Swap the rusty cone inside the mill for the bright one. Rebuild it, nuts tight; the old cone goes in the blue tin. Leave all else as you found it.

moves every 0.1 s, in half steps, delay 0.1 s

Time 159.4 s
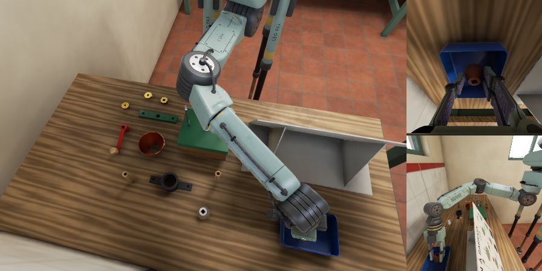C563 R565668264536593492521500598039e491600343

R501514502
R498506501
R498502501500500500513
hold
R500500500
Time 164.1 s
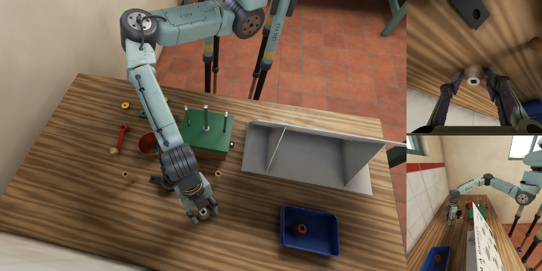C563 R494672276520593469584500555052e452595378

hold
hold
hold
hold
hold
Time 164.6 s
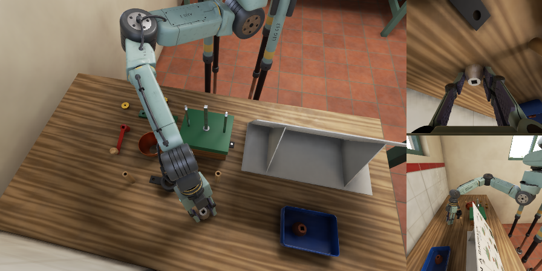C563 R493672276520593469584500555039e452595379

R502494499500500500504
R502488499
R500486500
R498490501
R498492501
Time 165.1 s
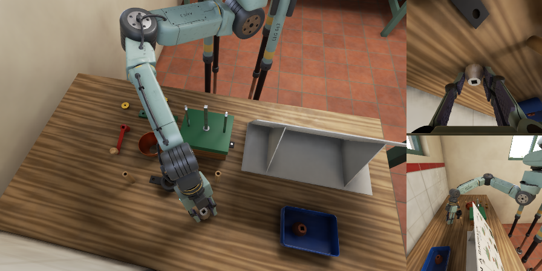C563 R493670276520593469584500555039e452595379

R500496500
hold
hold
hold
Re494518502
Re488546503
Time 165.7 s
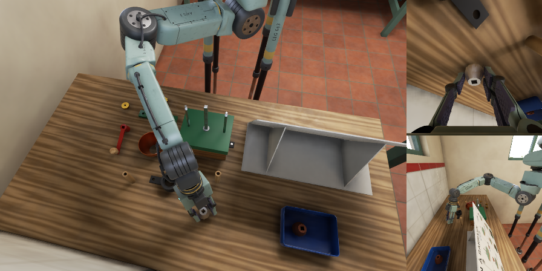C563 R493670276520593469584500555039e451596379

Re486560504
Re488562503
Re494558500
Re496542502
hold
